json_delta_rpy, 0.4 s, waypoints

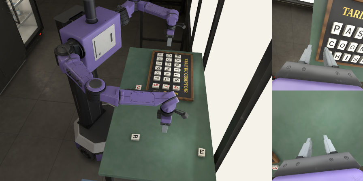R 640 -180 893, 0 0 -100, 40 -92 0, 41. L 320 490 914, 1 0 -100, 41 -91 1, 41. Base. Camera 896 -861 1896, -37 59 -72, 84 54 1

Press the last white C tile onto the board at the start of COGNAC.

{"right": {"position": {"x": 0.2, "y": -0.4, "z": -0.2}}, "left": {"position": {"x": -19.6, "y": 30.0, "z": 17.9}, "rotation": {"roll": 0.2, "pitch": 0.3, "yaw": 0.0}}, "base": {"forward": -0.1, "left": 0.0, "turn_left": 0.0}}
